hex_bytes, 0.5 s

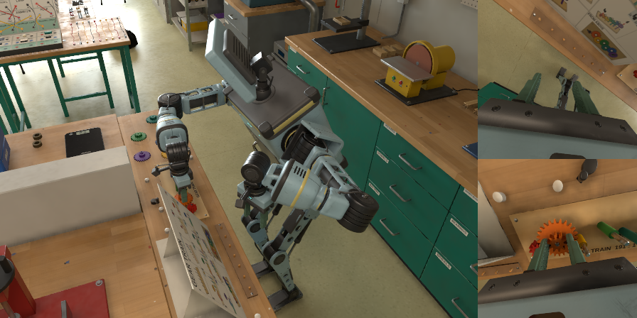R -226 1066 1138, 0 100 -1, -40 1 92, 33. L 41 936 895, 0 100 0, -70 0 72, 60. Base. Camera 1131, -1 62 79, 100 1 0

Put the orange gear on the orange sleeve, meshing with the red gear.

80280385F800800800CD6800800800800800800755800800800
